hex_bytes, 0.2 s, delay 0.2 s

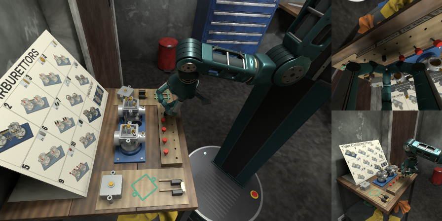R 36 455 454, -39 92 3, -75 -30 -59, 3, tips 0 -11 136, 10 6 137, -6 4 136. Base. Camera 520, 5 72 69, 100 -8 0

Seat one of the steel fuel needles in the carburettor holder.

8CC8DD7F079F844CFEFD4800800800800800800800800800800800800
